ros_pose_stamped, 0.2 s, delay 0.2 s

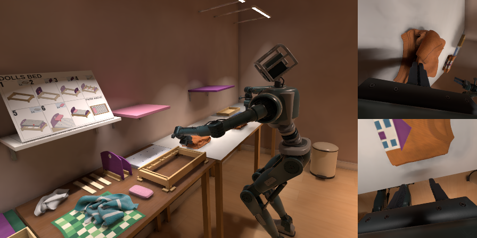R 325 -329 928, -1 1 -100, -1 -100 -1, 60. L 554 276 819, 8 -76 -64, 1 -65 76, 3. Base. Camera -254 1430 1362, 60 -76 -25, -80 -60 -7
right_pose: {position: {x: 0.3247, y: -0.3286, z: 0.9284}, orientation: {x: -1.000, y: 0.003, z: 0.003, w: 0.005}}
right_gripper: {position: 0.0598}
left_pose: {position: {x: 0.5543, y: 0.2764, z: 0.8187}, orientation: {x: 0.906, y: 0.020, z: 0.035, w: 0.421}}
left_gripper: {position: 0.0033}
base: {forward: 0.0000, left: 0.0000, turn_left: 0.000}

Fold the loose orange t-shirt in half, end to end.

left_pose: {position: {x: 0.5542, y: 0.2781, z: 0.8202}, orientation: {x: 0.905, y: 0.019, z: 0.037, w: 0.424}}
left_gripper: {position: 0.0286}
base: {forward: -0.0001, left: 0.0000, turn_left: 0.000}
